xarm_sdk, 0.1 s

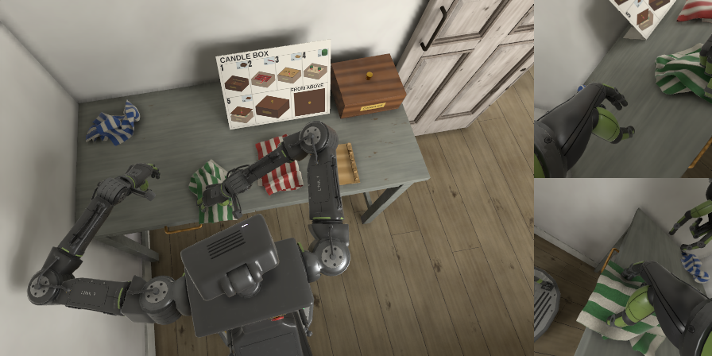R 349 66 836, 0 1 -100, 15 99 1, 85, tips 15 -4 124, 24 96 126, 6 97 125, -10 40 66, -22 39 59. L 461 262 931, -1 -1 -100, -89 46 0, 42, tips 15 -18 125, 23 -75 125, 6 -75 125, -10 -40 66, -21 -39 59. Base. Camera -54 -41 2052, 36 -8 -93, -25 -97 -2
right.set_servo_cartesian([348.7, 66.4, 836.2, 179.7, -0.2, 171.3])
right.set_gripper_position(755)
right.move_thumb(15.2, -3.6, 124.0)
right.move_index(23.7, 96.4, 125.6)
right.move_middle(6.5, 97.0, 125.0)
right.move_ring(-9.9, 40.1, 65.9)
right.move_little(-21.6, 39.3, 59.3)
left.set_servo_cartesian([460.6, 262.1, 930.9, 179.9, -0.5, -117.6])
left.set_gripper_position(371)
left.move_thumb(14.7, -18.3, 124.7)
left.move_index(23.4, -75.1, 125.2)
left.move_middle(5.9, -75.5, 125.3)
left.move_ring(-10.0, -40.3, 65.8)
left.move_little(-21.5, -39.1, 59.5)
base.move(0.0, 0.0, 0.0)

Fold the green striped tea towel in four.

right.set_servo_cartesian([339.3, 62.9, 835.3, 180.2, 0.0, 173.8])
right.set_gripper_position(754)
right.move_thumb(15.2, -3.6, 125.0)
right.move_middle(6.3, 96.7, 125.7)
right.move_ring(-10.0, 40.3, 65.7)
right.move_little(-21.4, 39.3, 59.3)
left.set_servo_cartesian([460.8, 262.1, 930.9, 179.9, -0.5, -117.6])
left.set_gripper_position(370)
left.move_thumb(14.9, -18.6, 124.2)
left.move_index(23.9, -75.0, 125.2)
left.move_middle(5.8, -74.8, 125.2)
left.move_ring(-10.0, -40.2, 65.7)
left.move_little(-20.8, -38.6, 59.5)
